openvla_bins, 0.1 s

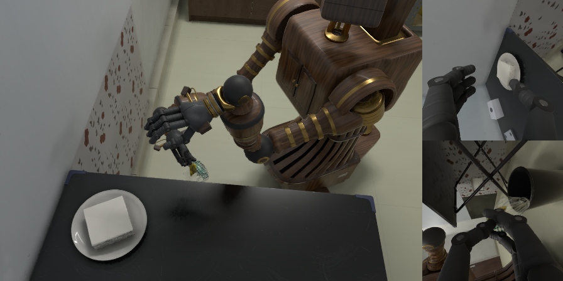R -89 87 1454, 51 82 -28, -14 39 91, 0, tips 0 -3 141, 23 -8 141, 0 12 149, -23 -3 141. L -130 -4 938, -84 52 14, 39 40 83, 62, tips 0 40 145, 23 -39 147, 0 -39 147, -23 -40 147. Camera 1713, 1 -58 -82

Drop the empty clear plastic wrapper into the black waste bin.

128 132 133 128 128 128 0 128 128 128 128 128 128 128 128 128 128 128 128 128 131 133 128 128 128 124 128 128 128 128 128 128 128 128 128 128 128 128
